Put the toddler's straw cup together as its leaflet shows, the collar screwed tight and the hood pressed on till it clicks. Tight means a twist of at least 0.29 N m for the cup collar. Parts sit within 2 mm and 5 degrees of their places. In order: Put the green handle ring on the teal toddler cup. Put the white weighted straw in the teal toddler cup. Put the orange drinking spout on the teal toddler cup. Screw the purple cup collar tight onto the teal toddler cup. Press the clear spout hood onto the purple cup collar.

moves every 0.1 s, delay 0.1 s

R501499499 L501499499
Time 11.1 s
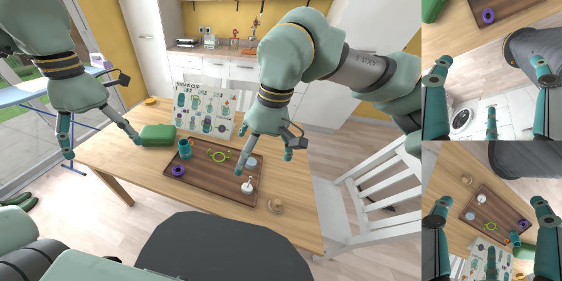C544 R530571313500600500402500520142t500418647i571541647m429541647e596531299 L435560315500600500598500480142t500582647i571459647m429459647e375526290

B500503499
B502511497
B504522494
L497500500 B506533491
B507543488
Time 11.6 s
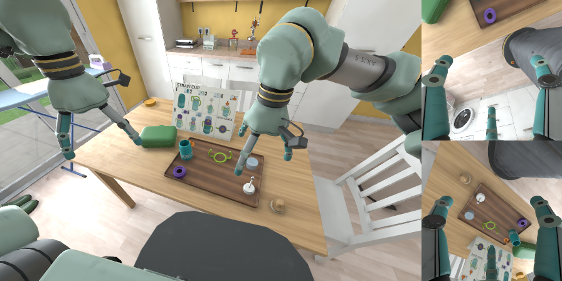C544 R529571313500600500402500520142t500418647i571541647m429541647e595531299 L434559316500600500598500480142t500582647i571459647m429459647e374527290

R495499500 L495500500 B509551486
B510557484
B511561483
B511563482
B511563482
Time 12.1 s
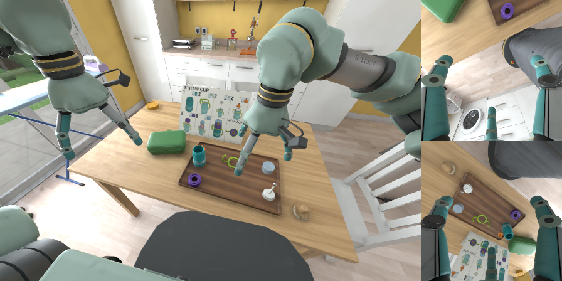C544 R530571313500600500402500520142t500418647i571541647m429541647e598531298 L435560315500600500598500480142t500582647i571459647m429459647e377526288

B511560483
B510555485
B508548487
B507540489
B505530491
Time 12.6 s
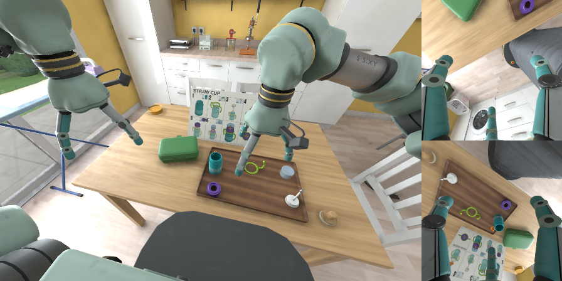C544 R531571312500600500402501520142t500418647i571541647m429541647e599531298 L435560315500600500598499480142t500582647i571459647m429459647e378526288

B503519494
hold
hold
hold
hold
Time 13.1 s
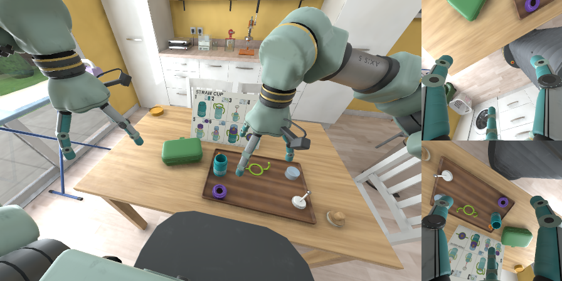C544 R531571312500600500402500520142t500418647i571541647m429541647e597531298 L435559315500600500598500480142t500582647i571459647m429459647e375526290

hold
hold
hold
hold
hold
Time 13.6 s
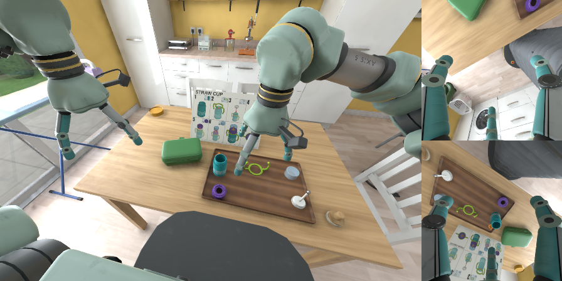C544 R530571313500600500402500520142t500418647i571541647m429541647e596531299 L435560315500600500598500480142t500582647i571459647m429459647e375526290

R504504502500498500500t500505500i496498500m504498500 L508501500500498498500t500495500i495503500m505503500
R507511508500496500500t500512500i490494500m510494500 L514505503499495494500t500488500i489506500m511506500
R513523518500492500500i490494500m510494500 L527512507496489488500t500488500i490506500m510506500
R520535528500488500500t500509499i491495499m509495499 L541518512494483482500t500491500i491505500m509505500
R526547537500483500500t500506500i491495500m509495500 L555524515490477475500t500494500i491506500m509506500
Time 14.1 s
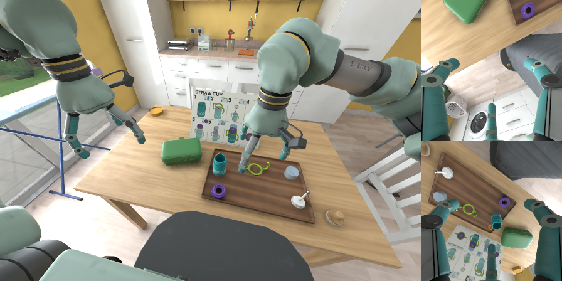C544 R532575316500600500401500516124t500430647i561535647m439535647e597532299 L439562317507600498599493486124t500570647i560465647m440465647e375528292

R531555543500479500500t500505500i490494500m510494500 L565528518487472470500t500495500i490506500m510506500
R533559546501476501500t500506500i490494500m510494500 L569530519482469466500t500495500i491505500m509505500
R534561548501475500500t500507500i491495500m509495500 L570531519478468465500t500493500i496502500m504502500
R534561548501474500500t500508500i496498500m504498500 L570531519474469464500t500492500i497502500m503502500e503543513
R534562548501474500500t500508500i497498500m503498500 L569531519471470464500t500499500i497502500m503502500
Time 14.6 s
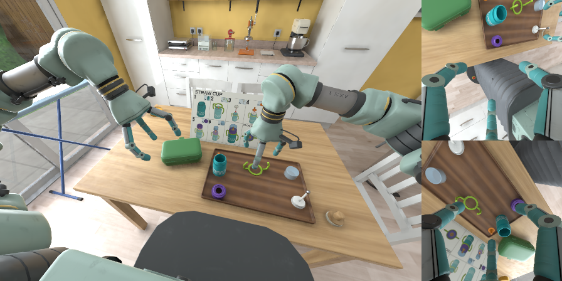C544 R543596333500600499401500488097t500440647i547527647m453527647e603543297 L464573324546588489587458525100t500561647i549472647m451471647e377541299

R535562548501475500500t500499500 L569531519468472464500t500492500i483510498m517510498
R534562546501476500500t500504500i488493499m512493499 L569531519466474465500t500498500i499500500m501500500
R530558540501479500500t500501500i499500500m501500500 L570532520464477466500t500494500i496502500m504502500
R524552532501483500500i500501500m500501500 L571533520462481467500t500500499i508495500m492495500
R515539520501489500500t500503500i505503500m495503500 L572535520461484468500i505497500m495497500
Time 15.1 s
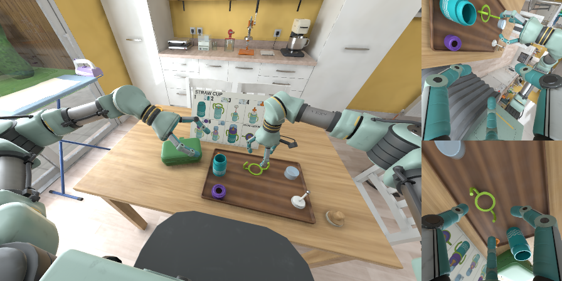C544 R555619350500600499409499458084t500445647i541524647m459524647e602554298 L491584331583552480549448570085t500554647i543475647m457475647e381558305

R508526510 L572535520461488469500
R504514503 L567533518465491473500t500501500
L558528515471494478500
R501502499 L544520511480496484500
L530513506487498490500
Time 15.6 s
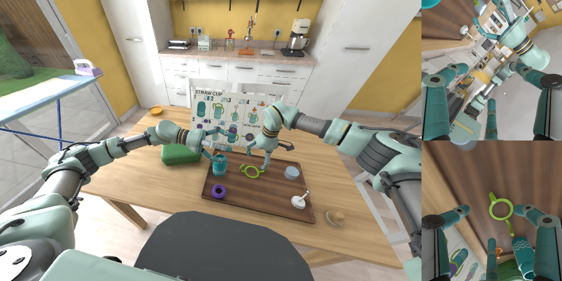C544 R557628354500600500413500451087t500448647i545526646m455526646e601560299 L516595338597509478524474594094t500555646i547473647m453473647e398586312

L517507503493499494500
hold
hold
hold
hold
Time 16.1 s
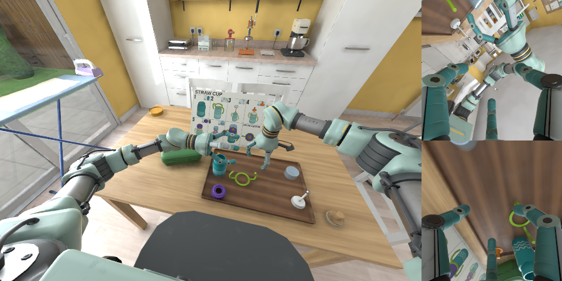C544 R557629354500600500413500451087t500448647i545526646m455526646e601561299 L522597340598500479521481596094t500555646i547473647m453473647e405595313

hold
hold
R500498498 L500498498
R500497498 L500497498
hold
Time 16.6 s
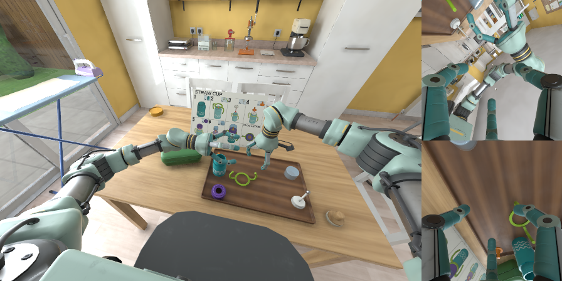C544 R557629354500600500413500451087t500448647i545526646m455526646e601561299 L522597340598500479521481596094t500555646i547473647m453473647e406595313

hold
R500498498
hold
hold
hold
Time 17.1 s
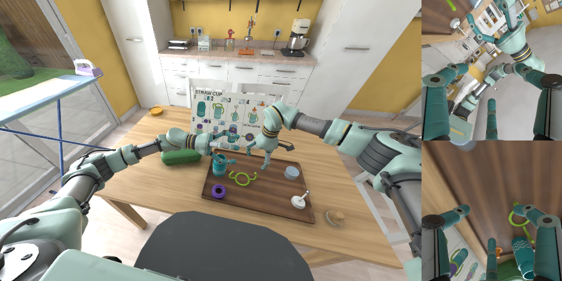C544 R557628354500600500413500451087t500448647i545526646m455526646e601560299 L522597339598500479521481596094t500555646i547473647m453473647e405595313

R496498496500495500500 L494498498509500498500
R489497492500487500500 L486499498520499496500
R478494484500471500500 L474499497539499492500
R467492477500456500500 L464499497555500488500
R458490471500442500500 L458499497566500486500
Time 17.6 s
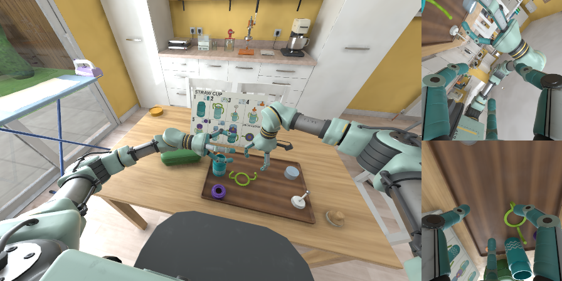C544 R554628352500600500421500438087t500448647i545526646m455526646e600560299 L517597339598500480519459589094t500555646i547473647m453473647e403596311

R454491468500435500500 L457500497567500486500
R456496469500438501500 L465500497554500488500e483507482
R463502473500448501500 L475499498538500492500
R475507481500466501500 L487499498521500495500
R487508489
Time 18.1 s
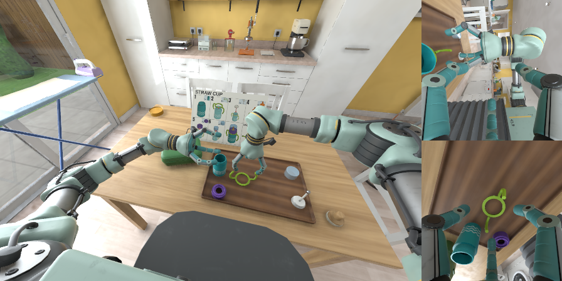C544 R538626341500600500486500401087t500448647i545526646m455526646e596555302 L504597339598500480508408539094t500555646i547473647m453473647e395599303

R495507495
R498504497500497500500
R500501498
hold
hold
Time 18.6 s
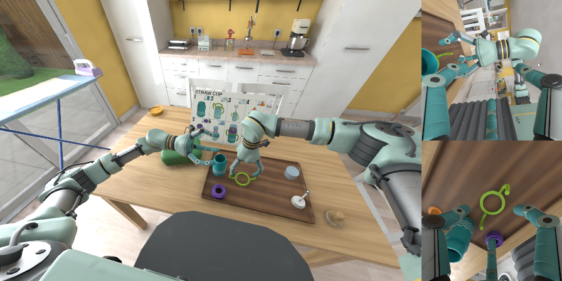C544 R536628340500600500497500400087t500448647i545526646m455526646e594556303 L503597339598500480507406534094t500555646i547473647m453473647e394599302

hold
hold
hold
hold
R501499499
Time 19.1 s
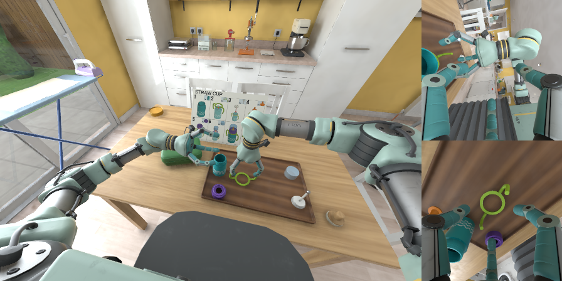C544 R536628340500600500497500400087t500448647i545526646m455526646e594556303 L503597339598500480507406534094t500555646i547473647m453473647e394599302

hold
hold
R505505499500502500500t500503500i496498500m504498500
R507512500500503500500t500513499i484491498m516491498
R508527500t500504500i495497500m505497500
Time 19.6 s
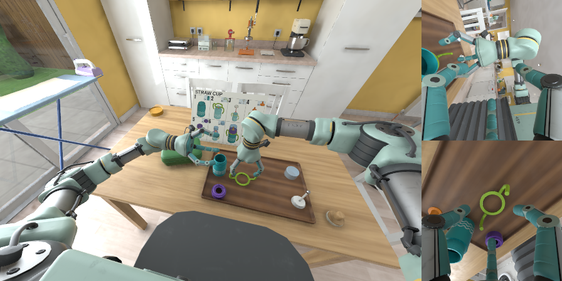C544 R536629340500600500496500400084t500450647i543525646m457525646e595556303 L503597339598500480507406534094t500555646i547473647m453473647e394599302

R505539500500503500500t500514498i484490497m516490497
R503544499t500496500i506503501m494503501
R501542499i507504501m493504501
R501532498t500492501
R501521498
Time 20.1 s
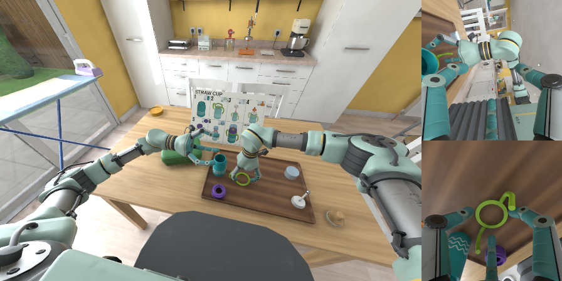C544 R538643340500600499493499400074t500454646i539522647m461522647e594565302 L503597339598500480507406534094t500555646i547473647m453473647e394599301

R501511498
hold
hold
hold
hold
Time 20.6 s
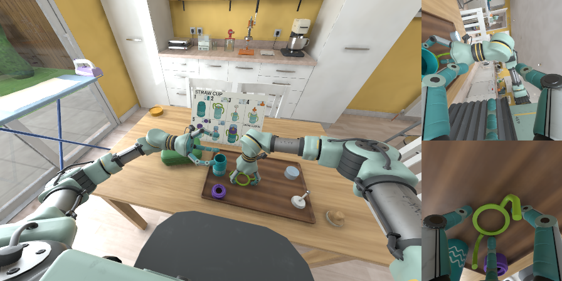C544 R538647340500600500493500400079t500452647i541524647m459524647e594569302 L503597339598500480507406534094t500555646i547473647m453473647e394599302

R500498499t500505500i496498500m504497500
R500497499
Rt500505500i496498500
R501497499t500505500i496497500m505498500
R501497499t500505500i496497500m505498500
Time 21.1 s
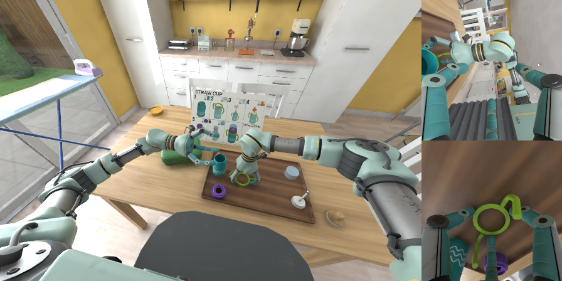C544 R538647340500600500493500400070t500457647i538522647m462521647e594568302 L503597339598500480507406534094t500555646i547473647m453473647e394599302

Rt500505500i496497500m505498500
Rt500505500i495498500m505497500
Rt500506500i495498500m505497500
Rt500500499i495498500
Rt500498500i495497500m505497500
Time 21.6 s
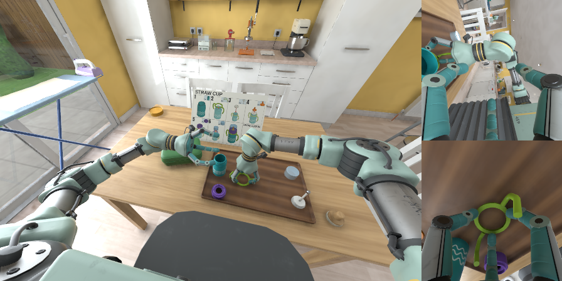C544 R538646340500600500493500400056t500465647i532519647m468519647e594568302 L503597339598500480507406534094t500555646i547473647m453473647e394599302

Rt500503499i497498499m503498499
Rt500510498i490495497m510494497
Rt500515496i485492494m515492494
Rt500516496i483490494m517490494
hold
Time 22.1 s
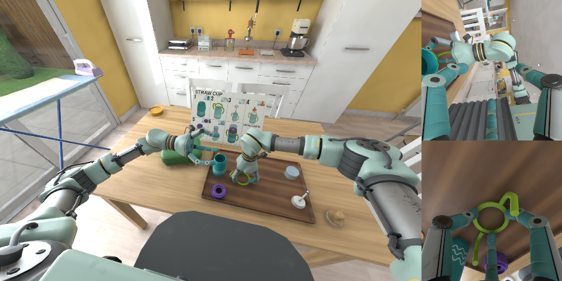C544 R538646340500600500493500400054t500465646i530518647m470518647e594568302 L503597339598500480507406534094t500555646i547473647m453473647e394599302

hold
R500494499 L502498499
R501486498500500501500
R501472498502500506500 L503498499
R503460498503500514500 L502499498
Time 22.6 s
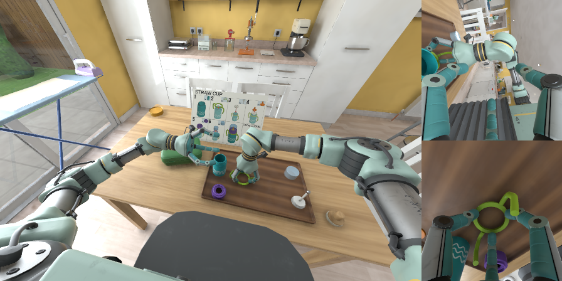C544 R538645340500600500493500400054t500465647i530518647m470518647e594567302 L503597339598500480507406534094t500555646i547473647m453473647e394599302

R504454497505500525500
R507454496507500534500
R508456494509500540500
R510458494510500543500
R510460494510500545500 L505498499
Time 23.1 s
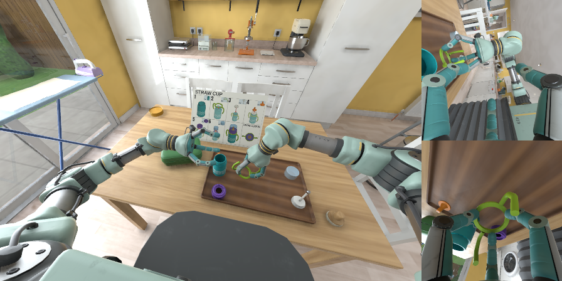C544 R538629339465593507492504400054t500466647i530518647m470518647e610567292 L503597339598500480507406534094t500555646i547473647m453473647e395600302

R510461494510500545500 L510498499
R510463494510501545500 L522499498
R510463494510501545500 L535499498499501501500
R510464494510501546500 L550499497498501501500
R509463494510501546500 L560498497
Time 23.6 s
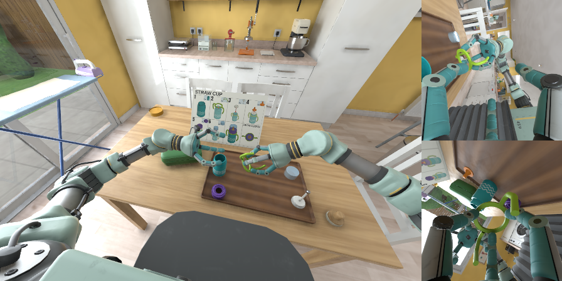C544 R540614337420558516488511401054t500466647i530518647m470518647e625582271 L510597339598500479507406535094t500555646i547473647m453473647e398601304

R509463494510501544500 L558499497498500501500
R508464494509501541500 L549498497
R506470495507501532500 L533498498
R503478496505500523500 L521499498
R501486498503500514500
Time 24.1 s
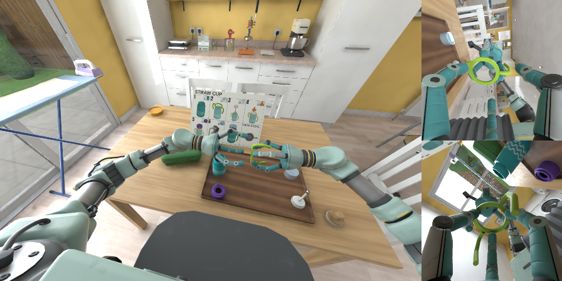C544 R542600336403509521481513403054t500466647i530518647m470519647e625598258 L528597338598501479508407536094t500555646i547473647m453473647e411603311

hold
L501499499
hold
hold
hold
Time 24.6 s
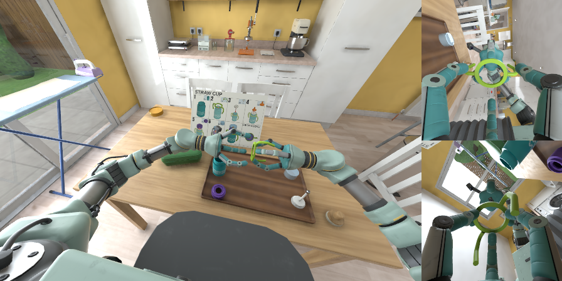C544 R543597335402500521479513403054t500466647i530518647m470519647e623602256 L531597338598501479508407536094t500555646i547473647m453473647e414603312

hold
R498499499 L499498499
R497499499 L498498499
hold
R497499498
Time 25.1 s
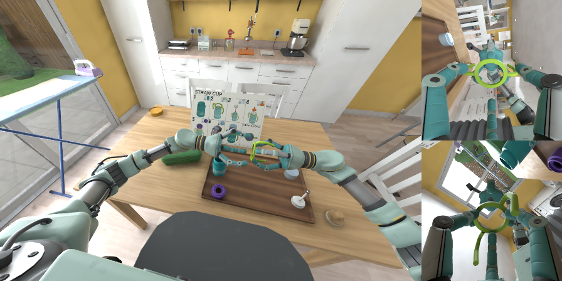C544 R542597335402500521479513403054t500466647i530518647m470519647e623602256 L531597338598501479508407536094t500555646i547473647m453473647e414603312

hold
hold
hold
L507499497t500497500i498501500m502501500
L514499495t500494500i496502500m504502500
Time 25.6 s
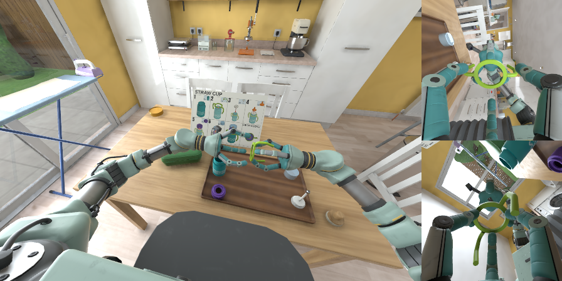C544 R542597335402500521479513403054t500466647i530518647m470519647e623602256 L530597338598501479508407536094t500555646i547473647m453473647e413603312

L519499494
L518499495t500495500i496502500m504503500
L512499496t500495500i496503500m504503500
Lt500495500i496503500m504503500
Lt500495500i496503500m504502500
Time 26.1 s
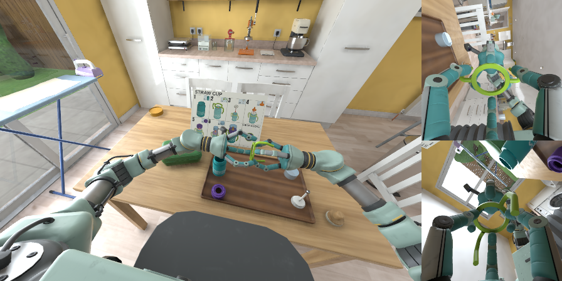C544 R542597335402500521479513403054t500466647i530518647m470519647e623602256 L536597337598501479508407536080t500547646i542476647m458476647e417604314

Lt500495500i496502500m504502500
Lt500495500i496502500m504502500
Lt500495500i495502500m504502500
Lt500496500i499500500m505503500
Lt500500501i499500500m501500500
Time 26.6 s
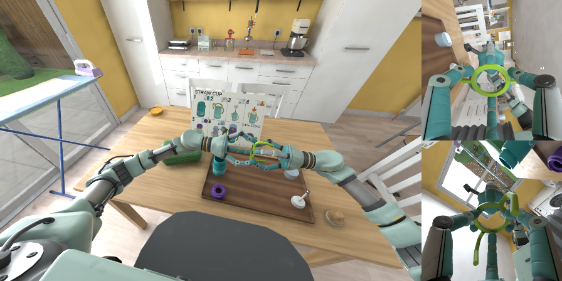C544 R542597335402500521480513403054t500466647i530518647m470519647e623602256 L536597337598501479508407536068t500540646i538478647m463479647e418604314

Lt500497499i495503499m505503499
Lt500493498i489506498m509505498
Lt500490498i487508497m512507497
Lt500491498
Rt500514496
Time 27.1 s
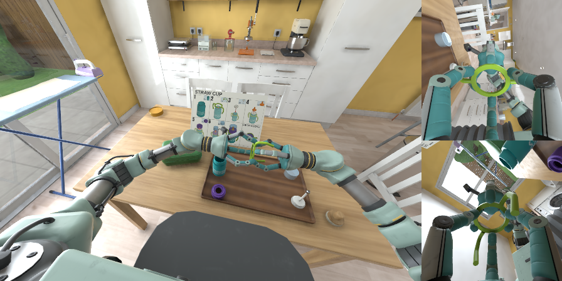C544 R542597335402500521479513403054t500466647i530518647m470519647e623602256 L537597337598501479508407536066t500539646i537479647m464479646e418604314

R500497499t500507497i490494496m510493496 L499498499
Rt500494499i503501499m496501499 L499497499
R500496499t500485500i513507500m487506500
Rt500483500i515508500m485508500
R499498499
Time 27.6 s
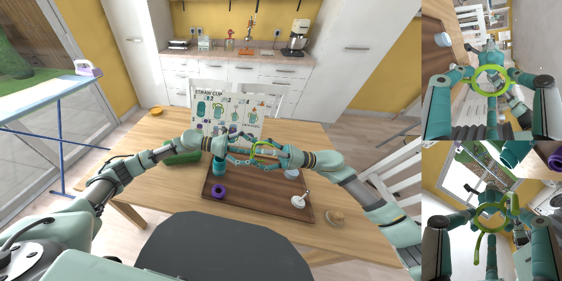C544 R542597335402500521479513403069t500456646i536521647m464521647e623602256 L536597337598501479508407536066t500539646i537479647m464480646e418604314

R500498499t500496500i505503500m495503500 L498498499
R506499498 L493498500
R515499496499500499500 L485498502499500501500
R531499492496500494500 L475496505498500510500
R544500488492500488500 L468494509497499521500
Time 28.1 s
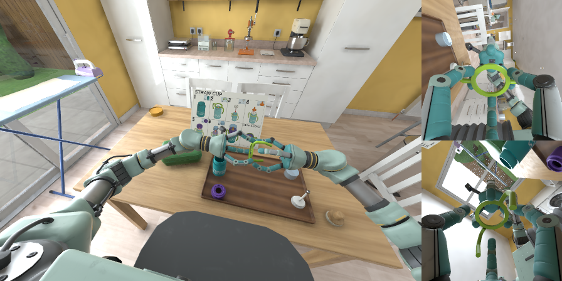C544 R544597335402500521480513403086t500449646i544526647m456526647e623602256 L534597337598501479509407537066t500539646i537479647m464480646e417603314

R551501484486501478500 L465490512496498534500
R551503481479503469500 L467489514495496542500
R547506479475505462500 L469487516495494547500
R544509478473507458500 L472487517495492549500
R541512477473510457500 L474487519496490550500
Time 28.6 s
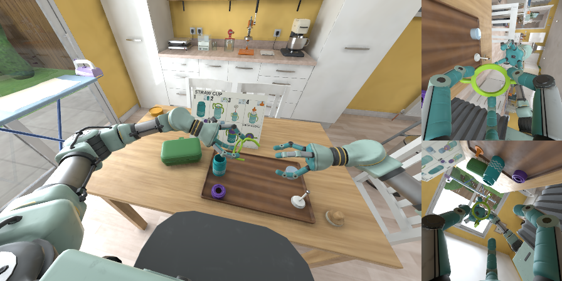C544 R562600329409536519479498402086t500449646i544526647m456526647e635585250 L523595341588542481547423543066t500539646i537479647m464479646e407578322

R538513477474512456500 L476490519498488550500
R536514477476514455500 L478496518500486550500
R535515478478516455500 L480504517501485549500
R535517477480517454500 L484513514503484549500
R535519477482518454500 L489522510504484547500
